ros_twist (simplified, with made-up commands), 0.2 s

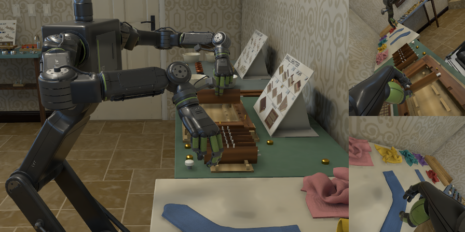R 537 -399 156, 0 0 -100, 77 -64 0, 32, tips 15 24 124, 24 70 125, 6 70 125, -10 40 67, -21 39 59. L 445 323 146, -2 0 -100, -26 97 0, 4, tips 15 -38 125, 24 -56 126, 7 -57 125, -10 -43 56, -22 -42 50. Base. Camera 737 -1396 588, -26 92 -30, 96 27 -2

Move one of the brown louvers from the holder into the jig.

right_twist: {linear: {x: 0.000, y: 0.000, z: 0.000}, angular: {x: 0.00, y: 0.00, z: 0.00}}
right_gripper: {position: 0.032}
right_thumb: {thumb_x: 0.000, thumb_y: 0.000, thumb_z: 0.000}
right_index: {index_x: 0.000, index_y: 0.000, index_z: 0.000}
right_middle: {middle_x: 0.000, middle_y: 0.000, middle_z: 0.000}
right_ring: {ring_x: 0.000, ring_y: 0.000, ring_z: 0.000}
right_little: {little_x: 0.000, little_y: 0.000, little_z: 0.000}
left_twist: {linear: {x: -0.061, y: 0.220, z: 0.000}, angular: {x: 0.00, y: 0.03, z: 0.00}}
left_gripper: {position: 0.000}
left_thumb: {thumb_x: 0.000, thumb_y: 0.000, thumb_z: 0.000}
left_index: {index_x: 0.000, index_y: 0.000, index_z: 0.000}
left_middle: {middle_x: 0.000, middle_y: 0.000, middle_z: 0.000}
left_ring: {ring_x: 0.000, ring_y: 0.000, ring_z: 0.000}
left_little: {little_x: 0.000, little_y: 0.000, little_z: 0.000}
cmd_vel: {linear: {x: 0.000, y: 0.000}, angular: {z: 0.00}}
